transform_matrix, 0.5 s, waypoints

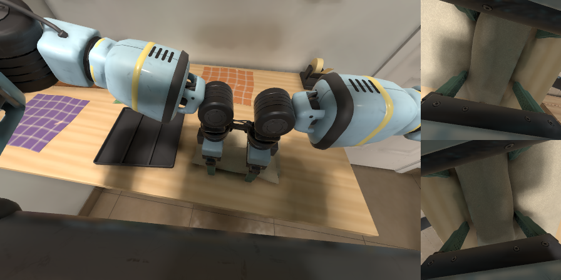R 424 -95 18, 1 0 -100, 100 -10 1, 100. L 437 13 16, 0 -1 -100, -100 9 0, 102. Base. Head 5 55. Camera 208 6 430, 57 5 -82, 9 -100 0
right matrix: 0.095 0.995 0.005 0.424 0.995 -0.095 -0.004 -0.095 -0.003 0.006 -1.000 0.018; gripper: 0.100
left matrix: -0.092 -0.996 -0.002 0.437 -0.996 0.092 -0.008 0.013 0.008 0.001 -1.000 0.016; gripper: 0.102
base: 0.000 0.000 0.000
head: 0.087 0.961

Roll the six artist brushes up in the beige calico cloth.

right matrix: 0.095 0.995 0.004 0.413 0.995 -0.095 -0.004 -0.094 -0.003 0.005 -1.000 0.018; gripper: 0.088
left matrix: -0.091 -0.996 -0.004 0.426 -0.996 0.091 -0.009 0.015 0.009 0.004 -1.000 0.016; gripper: 0.090
